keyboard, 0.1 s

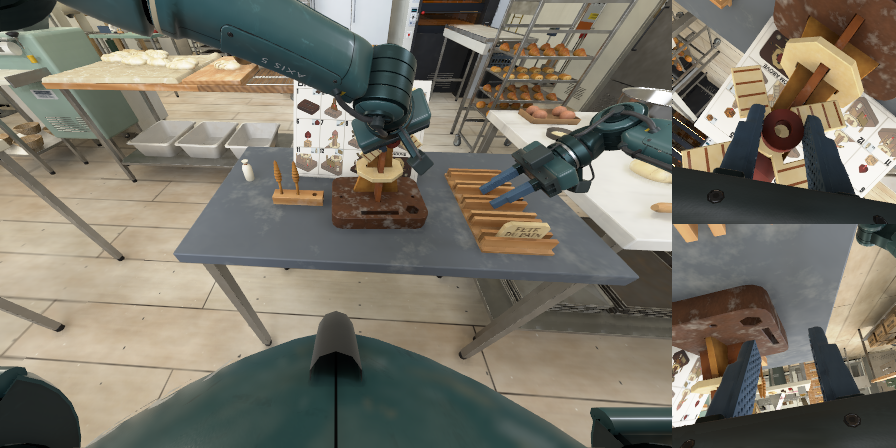R 344 312 390, -70 72 -1, 0 0 -100, 40. L 114 208 430, 30 64 71, -90 43 -1, 31. Base. Head 0 46. Camera 449, 0 72 69, 100 0 0

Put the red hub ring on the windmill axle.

L> w1 x31
